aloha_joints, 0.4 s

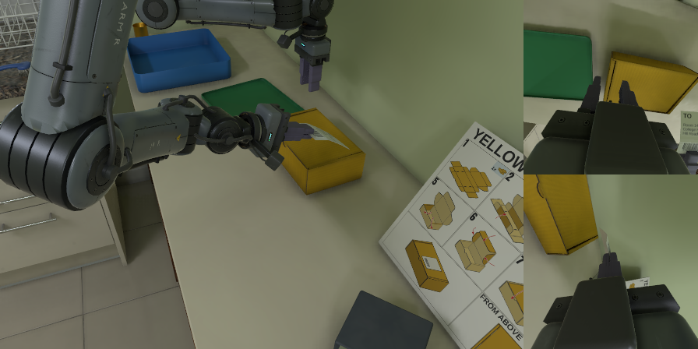R joints -26 24 -61 102 42 4 -85, 252 -19 989, 87 37 -34, 31 14 94, 0. L joints -17 4 -8 110 30 -93 -5, 327 252 959, 0 0 -100, 27 -96 0, 36. Torso joints 670. Base. Camera 66 -722 1461, 10 77 -63, 99 -14 -1
[-0.291, 0.072, -0.135, 1.922, 0.519, -1.628, -0.093, 0.38, -0.453, 0.421, -1.062, 1.785, 0.727, 0.061, -1.491, 0.00, 0.670, 0.000, 0.000, 0.000]

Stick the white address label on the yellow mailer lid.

[-0.290, 0.071, -0.137, 1.921, 0.519, -1.628, -0.092, 0.38, -0.405, 0.056, -1.093, 1.523, 0.820, 0.088, -1.599, 0.00, 0.670, 0.000, 0.000, 0.000]
